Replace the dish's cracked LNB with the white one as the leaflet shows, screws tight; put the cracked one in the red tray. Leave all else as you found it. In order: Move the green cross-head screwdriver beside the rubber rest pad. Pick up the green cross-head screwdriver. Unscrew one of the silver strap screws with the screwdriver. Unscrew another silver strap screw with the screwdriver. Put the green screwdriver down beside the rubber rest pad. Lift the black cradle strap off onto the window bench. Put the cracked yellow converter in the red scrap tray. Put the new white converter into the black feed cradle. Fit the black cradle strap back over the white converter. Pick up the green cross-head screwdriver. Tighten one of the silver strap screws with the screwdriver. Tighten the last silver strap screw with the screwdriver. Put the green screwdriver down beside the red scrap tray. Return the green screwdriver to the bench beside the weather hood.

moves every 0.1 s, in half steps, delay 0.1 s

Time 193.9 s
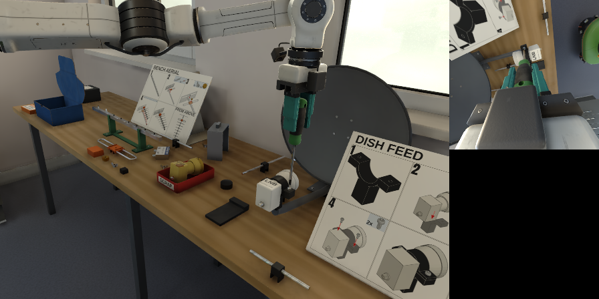C524 R543562419500600500422500438033e462513432

R500500500500378500500
R500500500500378500500
R498502499500378502500
R498500499500378500500
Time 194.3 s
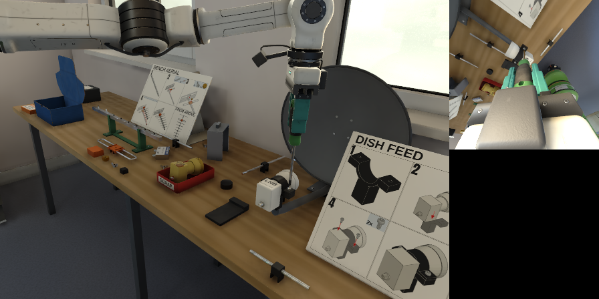C524 R543562419500600500511500401033e462513432

R500500500500378500500e500496502
R500500500500378500500
R500498498500378500500
R500502498500378500500
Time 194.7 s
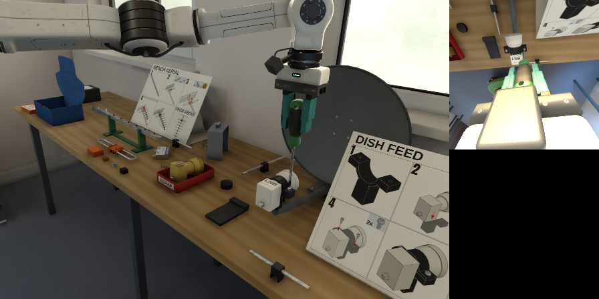C524 R543562419500600500585500447033e462513432

R501508498500378500500
R502514500500394500500
R500510500500476500500
R498506500500566500500
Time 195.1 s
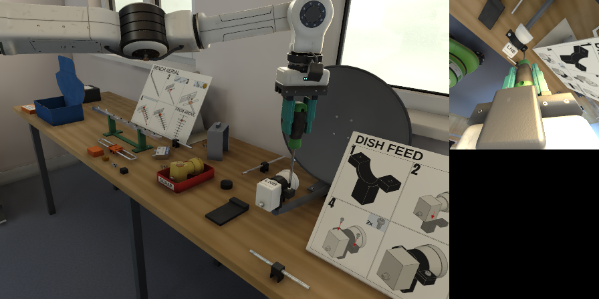C524 R543564419500600500596500529033e462516432

R498506500500614500500
R498506500500624500500e500496502
R498506500500624500500
R499506502500624500500
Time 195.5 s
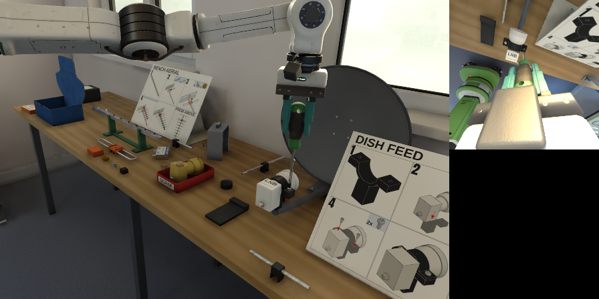C524 R543564419500600500594500466033e462515432

R500506502500626500500
R500506502500626500500
R500506502500624500500
R500506502500624500500e499496502
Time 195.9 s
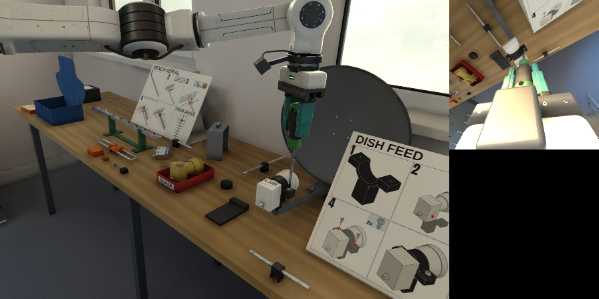C524 R543564419500600500531500405033e462515432

R500506500500624500500
R500506500500624500500
R500506500500626500500
R500506500500626498500
